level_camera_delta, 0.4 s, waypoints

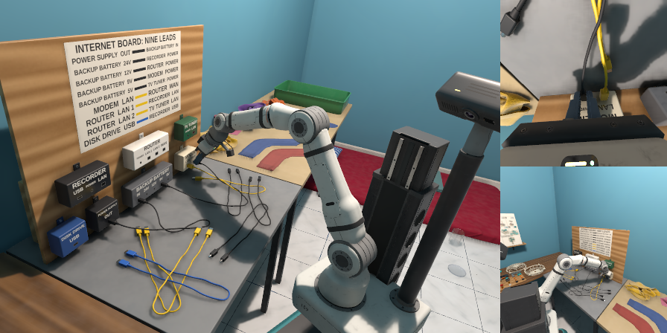R -152 639 1216, -47 86 20, -40 -1 -91, 11. Base. Camera 1457, 5 47 88, 100 -10 0

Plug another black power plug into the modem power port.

R493500502502500502489 B500500500
